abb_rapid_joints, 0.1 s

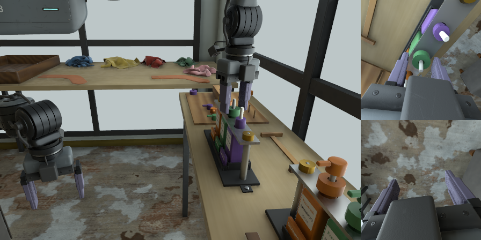R joints 7 -5 -37 91 0 -99 38, 391 24 750, 0 0 -100, 0 -100 0, 94. L joints 97 -12 105 99 76 5 -173, 434 479 943, 0 0 -100, 7 -100 0, 48. Torso joints 421. Base. Camera 938 128 1163, -85 34 -40, 37 93 1
T_ROB_R: MoveAbsJ [6.8,-5.2,-37.2,90.5,-0.2,-99.1,37.7], vmax, fine, tool0;
T_ROB_R: g_MoveTo 94.0;
T_ROB_L: MoveAbsJ [96.8,-11.7,104.5,98.7,76.1,4.7,-172.8], vmax, fine, tool0;
T_ROB_L: g_MoveTo 48.1;
Set_torso [420.8];
Set_base [0.0,0.0,0.0];

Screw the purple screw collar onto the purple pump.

T_ROB_L: MoveAbsJ [98.6,-12.3,101.2,100.6,79.2,6.6,-172.2], vmax, fine, tool0;
